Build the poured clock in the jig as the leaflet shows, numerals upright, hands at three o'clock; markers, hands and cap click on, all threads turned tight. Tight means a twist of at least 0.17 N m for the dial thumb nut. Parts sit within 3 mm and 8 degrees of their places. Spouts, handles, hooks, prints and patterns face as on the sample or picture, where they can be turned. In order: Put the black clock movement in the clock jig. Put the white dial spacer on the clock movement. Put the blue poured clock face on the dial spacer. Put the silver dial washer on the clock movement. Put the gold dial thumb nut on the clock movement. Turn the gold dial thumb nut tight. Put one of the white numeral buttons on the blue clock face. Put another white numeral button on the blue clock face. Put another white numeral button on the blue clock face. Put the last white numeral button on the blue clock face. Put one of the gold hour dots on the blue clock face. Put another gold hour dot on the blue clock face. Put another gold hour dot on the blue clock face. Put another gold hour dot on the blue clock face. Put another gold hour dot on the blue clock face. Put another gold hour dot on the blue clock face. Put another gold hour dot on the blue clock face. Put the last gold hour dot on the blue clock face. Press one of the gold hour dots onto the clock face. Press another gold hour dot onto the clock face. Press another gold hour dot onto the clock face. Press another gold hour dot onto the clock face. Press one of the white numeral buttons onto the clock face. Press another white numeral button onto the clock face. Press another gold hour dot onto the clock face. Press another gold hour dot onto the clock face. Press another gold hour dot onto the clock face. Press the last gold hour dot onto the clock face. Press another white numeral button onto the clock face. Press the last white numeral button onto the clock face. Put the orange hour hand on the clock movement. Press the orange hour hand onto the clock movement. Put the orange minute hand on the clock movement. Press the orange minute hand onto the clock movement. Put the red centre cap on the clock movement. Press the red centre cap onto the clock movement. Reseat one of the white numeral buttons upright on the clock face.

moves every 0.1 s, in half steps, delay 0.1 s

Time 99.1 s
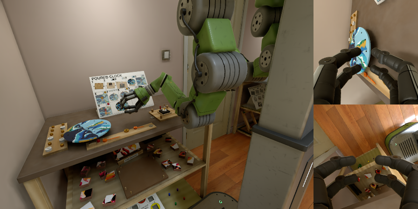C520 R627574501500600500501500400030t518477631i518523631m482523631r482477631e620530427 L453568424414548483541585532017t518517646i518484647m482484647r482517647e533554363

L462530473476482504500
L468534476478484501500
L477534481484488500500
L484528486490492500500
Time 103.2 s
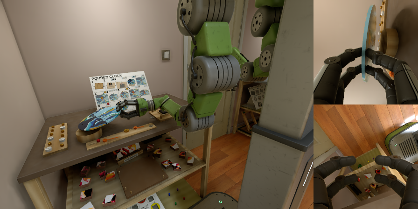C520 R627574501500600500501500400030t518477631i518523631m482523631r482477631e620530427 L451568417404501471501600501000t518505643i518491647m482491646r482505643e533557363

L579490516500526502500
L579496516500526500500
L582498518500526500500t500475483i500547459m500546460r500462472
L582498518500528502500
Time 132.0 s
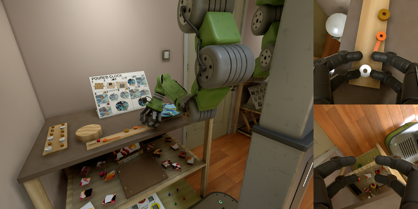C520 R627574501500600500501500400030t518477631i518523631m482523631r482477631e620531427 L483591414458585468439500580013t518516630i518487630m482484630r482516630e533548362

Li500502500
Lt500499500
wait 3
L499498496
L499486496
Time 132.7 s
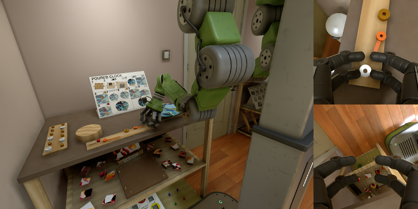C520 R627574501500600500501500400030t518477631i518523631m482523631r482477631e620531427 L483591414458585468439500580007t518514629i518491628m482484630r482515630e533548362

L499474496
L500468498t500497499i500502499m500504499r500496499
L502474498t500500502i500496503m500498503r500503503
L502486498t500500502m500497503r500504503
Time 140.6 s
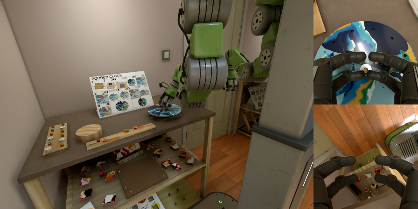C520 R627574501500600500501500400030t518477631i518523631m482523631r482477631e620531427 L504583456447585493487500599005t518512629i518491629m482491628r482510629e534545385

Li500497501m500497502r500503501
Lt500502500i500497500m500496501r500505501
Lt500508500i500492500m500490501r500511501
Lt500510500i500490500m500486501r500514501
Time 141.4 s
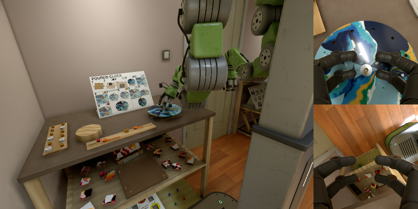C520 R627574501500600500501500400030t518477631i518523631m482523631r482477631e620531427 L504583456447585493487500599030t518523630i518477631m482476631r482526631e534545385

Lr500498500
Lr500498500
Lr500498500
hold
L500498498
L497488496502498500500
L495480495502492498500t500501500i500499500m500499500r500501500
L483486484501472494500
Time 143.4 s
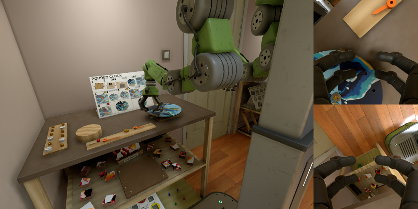C520 R627574501500600500501500400030t518477631i518523631m482523631r482477631e620531427 L487582438496597476401500516033t518524630i518475631m482476631r482524631e522529384

L472500472506436501500
L472498472504436501500
L474498472502436500500e488494490
L474498474502436500500e489498492
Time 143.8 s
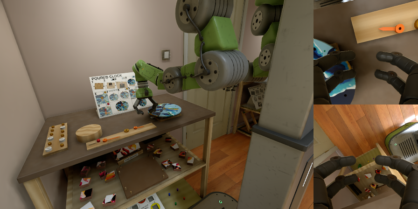C520 R627574501500600500501500400030t518477631i518523631m482523631r482477631e620531427 L481582433505598481404500474033t518524630i518475631m482476631r482524631e520526380

L474498474500436500500e488500490
L474498474500434500500e490502489
L474498474500434500500e490502489
L475498471498436500500e492502487
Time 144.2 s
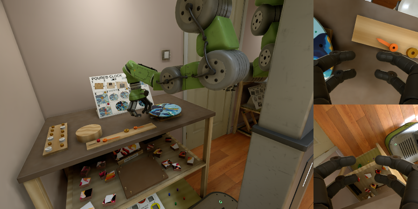C520 R627574501500600500501500400030t518477631i518523631m482523631r482477631e620531427 L476582428514598486427500431033t518524630i518475631m482476631r482524631e518526378

L477498471498436498500e494502487
L479500471500434498500e496504484
L479498471500436498500e498504484
L479498469499436496500e498508484
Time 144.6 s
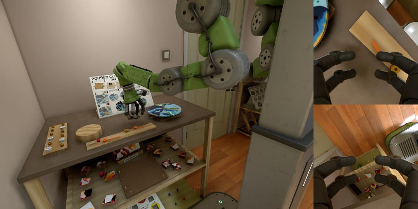C520 R627574501500600500501500400030t518477631i518523631m482523631r482477631e620531427 L470582421520598495475500403033t518524630i518475631m482476631r482524631e516526375

Re500500502 L479498469499436494500e500508484
L479498467501436496500e501502482
L479498467501436496500
L481502466501438496500
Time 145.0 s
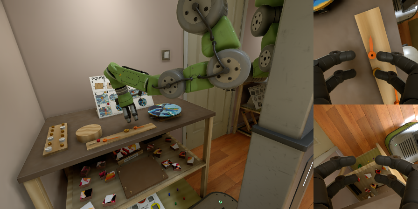C520 R627574501500600500501500400030t518477631i518523631m482523631r482477631e620531427 L465582415523597506524500403033t518524630i518475631m482476631r482524631e516527371

L481508470501444496500
L487516480502464498500
L495522491500484500500
L497514496
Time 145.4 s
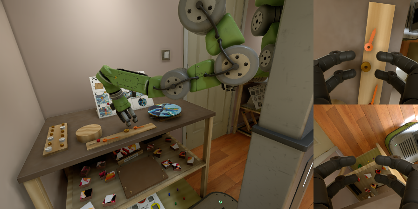C520 R627574501500600500501500400030t518477631i518523631m482523631r482477631e620531427 L462584410522596516559500419033t518524630i518475631m482476631r482524631e518527367

hold
L502500498500500500500
Le502520498
L502498500
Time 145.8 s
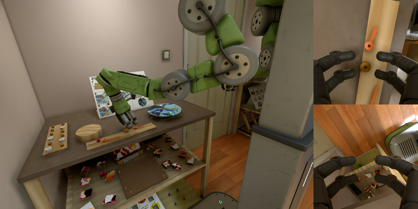C520 R627574501500600500501500400030t518477631i518523631m482523631r482477631e620531427 L461585409522596516561500421033t518524630i518475631m482476631r482524631e518528367

hold
L502500498
L502510498
L500520498
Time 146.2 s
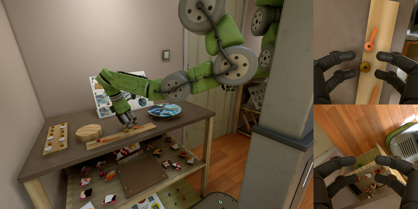C520 R627574501500600500501500400030t518477631i518523631m482523631r482477631e620531427 L461585409522596516561500421033t518524630i518475631m482476631r482524631e518530367

L500524498
L500522498
L500520498
L502518500
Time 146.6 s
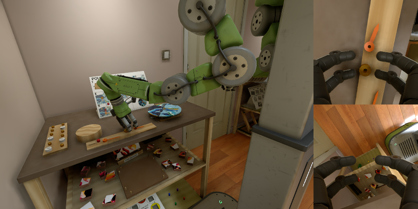C520 R627574501500600500501500400030t518477631i518523631m482523631r482477631e620531427 L461590409522596516561500421033t518524630i518475631m482476631r482524631e518532367

L502510500
hold
hold
Lt500497500i500503500m500503500r500497500
Lt500495500i500505500m500505500r500495500
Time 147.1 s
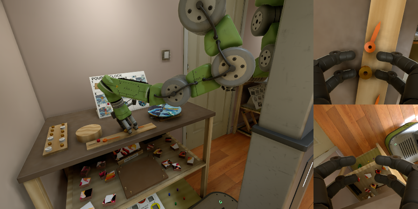C520 R627574501500600500501500400030t518477631i518523631m482523631r482477631e620531427 L461593409522596516561500421033t518524630i518475631m482476631r482524630e518533367

Lt500495500i500505500m500505500
Li500505500m500505500r500495500
Lt500498500i500505500m500505500r500495500
Lt500498500i500505500m500505500r500495500
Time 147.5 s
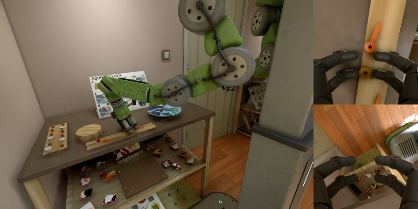C520 R627574501500600500501500400030t518477631i518523631m482523631r482477631e620531427 L461593409522596516561500421023t518519630i518480631m482480631r482519630e518533367

Lt500497500m500500499r500501500
Lt500497500m500500499r500501500
Lt500500499i500503498m500505497r500496498
Lt500495496i500512493m500515493r500486493
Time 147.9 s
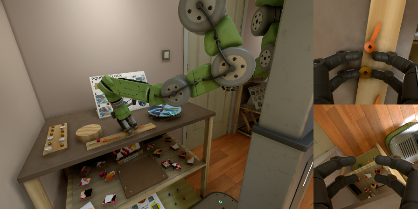C520 R627574501500600500501500400030t518477631i518523631m482523631r482477631e620531427 L461593409522596516561500421015t518516631i518485631m482481631r482519631e518533367

Lt500489493i500520487m500523487r500478487
Lt500487492i500520486m500525484r500475484
L502498498t500493496i500511494m500523486r500477487
L502488498t500505505i500488507m500502501r500497501
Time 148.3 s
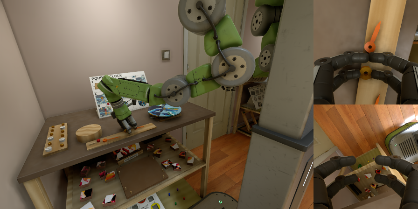C520 R627574501500600500501500400030t518477631i518523631m482523631r482477631e620531427 L461593409522596516561500421000t518510626i518497624m482484630r482517630e518533367

Re500498500 L502474500e500500500
L507462507502502500500i500489506m500503500r500496500
L517456520502504498500r500496499
L535462543501508496500m500504499r500495499
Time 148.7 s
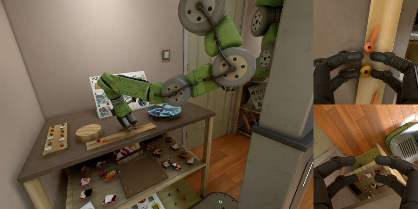C520 R627574501500600500501500400030t518477631i518523631m482523631r482477631e620530427 L462588410522596517560500420011t518514630i518487630m482483632r482517632e518532367

L552474567503514495500r500495498
L562482578503516495500m500505498
L564482579503516495500r500494497
L566484577502518498500
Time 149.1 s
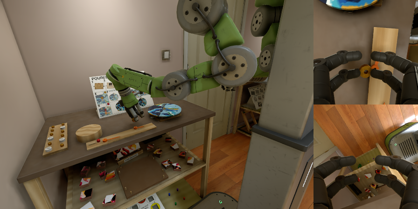C520 R627574501500600500501500400030t518477631i518523631m482523631r482477631e620530427 L472582423526595516553500415013t518515631i518486631m482483632r482517632e519528370

L570486575500520500500m500506497r500494496
L573486570500520502500r500493496
L577486567499518504500
L580486563499516504500m500507496r500492495
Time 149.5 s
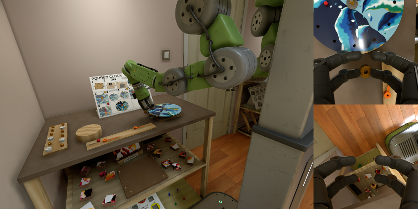C520 R627574501500600500501500400030t518477631i518523631m482523631r482477631e620530427 L487579440527595512540500409013t518515631i518486631m482483632r482517632e521526375

L581486557500512502500
L580484551502508500500m500508496
L573486544502504500500m500508495
L555490532502504500500m500509495r500491495
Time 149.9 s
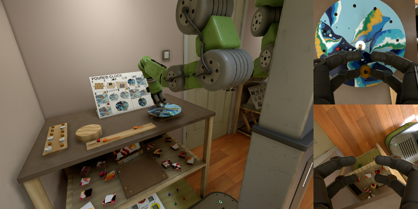C520 R627574501500600500501500400030t518477631i518523631m482523631r482477631e620530427 L502576451526596508532500405013t518515631i518486631m482483632r482517632e524524379

L535492521
L515496508m500509495r500490494
Lm500510495
hold
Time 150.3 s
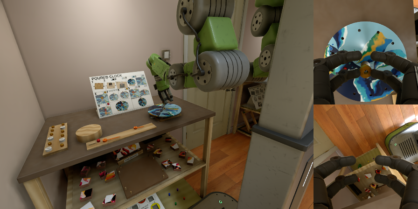C520 R627574501500600500501500400030t518477631i518523631m482523631r482477631e620530427 L513575458526596508530500405013t518515631i518486631m482483631r482517632e525524382

L500498498r500489494
Lm500511494r500489493
L500498498500498500500
L498500498496490499500m500512494r500488493
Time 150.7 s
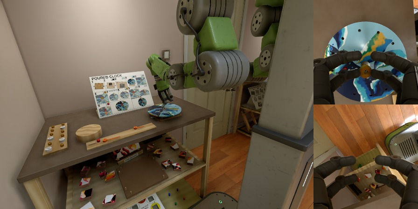C520 R627574501500600500501500400030t518477631i518523631m482523631r482477631e620530427 L513574458526596508530500405013t518515631i518486631m482483631r482517631e525524382

Re500498500 L496500501491478495500e494506513
L497498505485466494500r500487493e491508520
Re500498500 L495498507481458493500m500513493e489506524
L495500507481456493500
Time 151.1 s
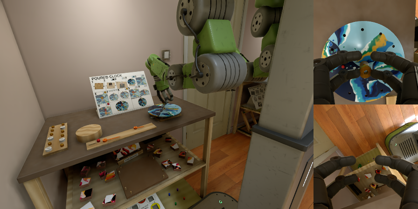C520 R627574501500600500501500400030t518477631i518523631m482523631r482477631e620530427 L512575459528596506544493411013t518515631i518486631m482483631r482517631e524524384

L495500505481456495500r500486492
L494500503483464496500m500514493
L496500501488476498500m500514492
L498498498494488499500m500515492r500485492
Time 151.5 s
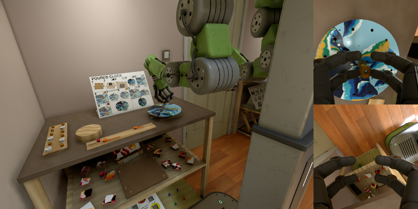C520 R627574502500600500501500400030t518477631i518523631m482523631r482477631e620530427 L511575460530595502567480428013t518515631i518486631m482483631r482517631e522522388

L500498498
hold
Lm500516491r500484491
hold
L502506498r500483491
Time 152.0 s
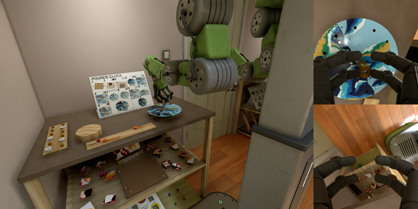C520 R627574501500600500501500400030t518477631i518523631m482523631r482477631e620530427 L511575460531595500572477435013t518515631i518486631m482483631r482517631e521521389

L502512498m500517491
L499516496
Re500498502 L499518496m500517490r500482490e500518500
L500520498m500518490
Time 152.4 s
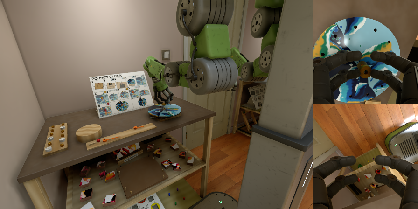C520 R627574501500600500501500400030t518477631i518523631m482523631r482477631e620530427 L511578460531595500572477435013t518515631i518486631m482483631r482517631e521522389

L500520498
L502518498
L502516498m500519489r500481489
L500508498
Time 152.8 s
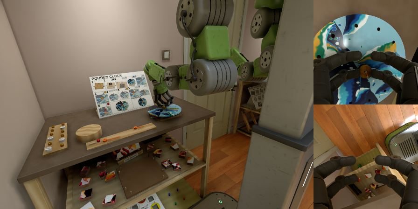C520 R627574501500600500501500400030t518477631i518523631m482523631r482477631e620530427 L511582460531595500572477435013t518515631i518486631m482483631r482517631e522526389

L500502498
Lm500519489r500480488
Lm500520489
Lr500479488
Lm500520488r500479487
Lt500506500i500493500m500514490r500485489
Lt500508500i500491500m500511490r500488489
Lm500509491r500490489
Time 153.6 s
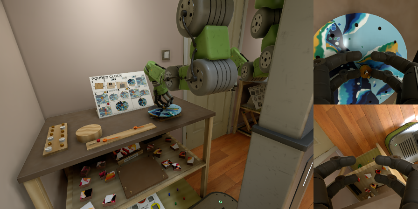C520 R627574501500600500501500400030t518477631i518523631m482523631r482477631e620530427 L511583460531595500572477435015t518516631i518485631m482483631r482517631e522526389

Lt500504500m500508492r500491490
Lm500508493r500492492
Lm500507494r500493494
Lm500506496r500494496
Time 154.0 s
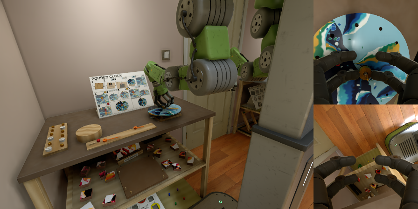C520 R627574501500600500501500400030t518477631i518523631m482523631r482477631e620530427 L511583460531595500572477435030t518523631i518477631m482482628r482517627e522526389

Lm500505497r500495497
L500498498502496502500m500504498r500496498
L498498498503490504500m500503499r500497499
L498498498503482506500r500498500
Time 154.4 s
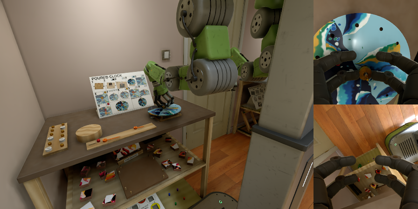C520 R627574501500600500501500400030t518477631i518523631m482523631r482477631e620530427 L511583460531595501573477435031t518523631i518477631m482482627r482517626e522527388

L498496500505472507500m500501500r500499501
L496498501505464509500m500500501r500500501
L496500499504456512500m500499502r500503502
L496502499502452514500m500497503r500506503
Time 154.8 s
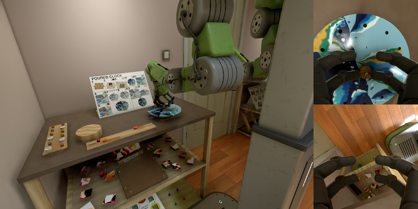C520 R627574501500600500501500400030t518477631i518523631m482523631r482477631e620530427 L510583461525596510585483451031t518523631i518477631m482483627r482517627e524528384

L494502499500450514500m500495503r500507503
L494502501498450512500m500495502
L494502499496450511500r500502501
L493500497493450509500
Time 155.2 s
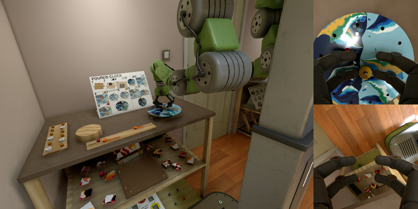C520 R627574501500600500501500400030t518477631i518523631m482523631r482477631e620530427 L509584461510598516599492485031t518523631i518477631m482478630r482523630e527529379

L493500497491450507500
L495502497491454505500
L495500497492462503500
L497500496492470501500
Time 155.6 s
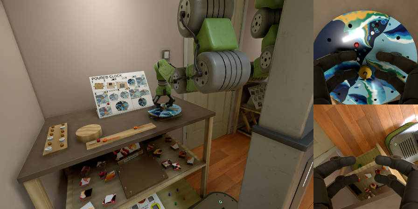C520 R627574501500600500501500400030t518477631i518523631m482523631r482477631e620530427 L507584461500599512598498518031t518523631i518477631m482477631r482523631e528527380

L497500496494478501500
L497500496498486500500
hold
Le497536507
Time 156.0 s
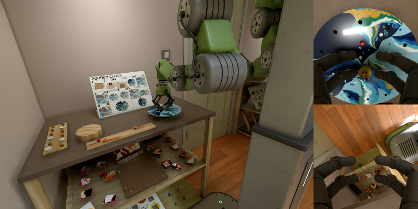C520 R627574501500600500501500400030t518477631i518523631m482523631r482477631e620530427 L507585461497600507592500538031t518523631i518477631m482477631r482523631e528525382

Le497536507
Le497536507
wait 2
Lt500494500i500505500m500505500r500495500
hold
Li500505500m500505500r500495500
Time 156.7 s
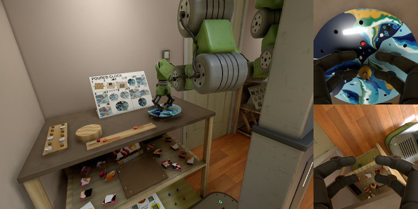C520 R627574501500600500501500400030t518477631i518523631m482523631r482477631e620530427 L506584461497600507592500539026t518521631i518479631m482478631r482522631e528525382

Lt500497500i500504500m500501500r500495500
hold
Lt500501499i500503499m500505498r500496498
Lt500495496i500512494m500514493r500487493
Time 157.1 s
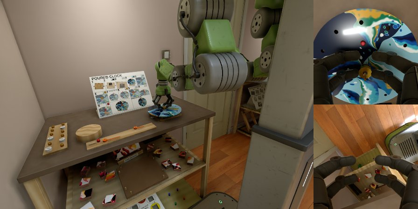C520 R627574501500600500501500400030t518477631i518523631m482523631r482477631e620530427 L506584461497600507592500539018t518517631i518483631m482480631r482518631e528525382

Lt500490493i500519488m500522487r500480487
Lt500489493i500518488m500522486r500479486
Lt500495497i500508495m500519489r500482489
L500498498500508500500t500506505i500487508m500502501r500499501
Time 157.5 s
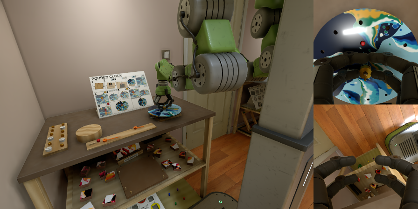C520 R627574501500600500501500400030t518477631i518523631m482523631r482477631e620530427 L506585461497600507592500539000t518510625i518497623m482482630r482517630e528525382

Re500498500 L502498500498522500500m500503501e499514506
L504500499498540500500r500498500
L508500499500560500500i500495502
L512500498500580500500m500504499r500497499
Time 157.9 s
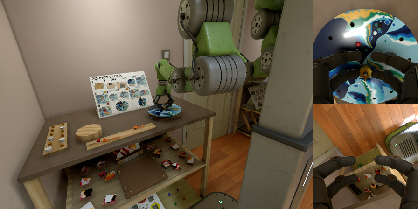C520 R627574501500600500501500400030t518477631i518523631m482523631r482477631e620530427 L507584461498600507598500518014t518515630i518485630m482482632r482518632e528527382

L516500496500596500500r500496498
L515500494500606498500m500504498
L515500490500610498500m500505498r500495498
L512500488500610500500
